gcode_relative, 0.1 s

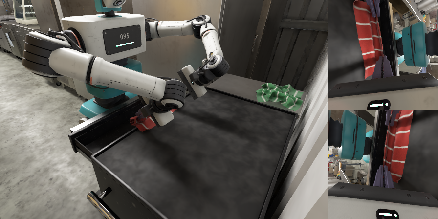R 355 -139 1000, -73 21 -65, 67 0 -74, 4. L 355 28 1002, -73 -21 -66, -67 0 74, 4. Base. Camera 780 -538 1382, -52 67 -53, 79 61 0

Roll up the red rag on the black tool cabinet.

T1 G91 G1 X0.0 Y0.0 Z0.0 A0.0 B0.0 C0.0 S0.0
T2 G91 G1 X0.1 Y-0.6 Z-1.4 A0.0 B0.0 C0.0 S0.0
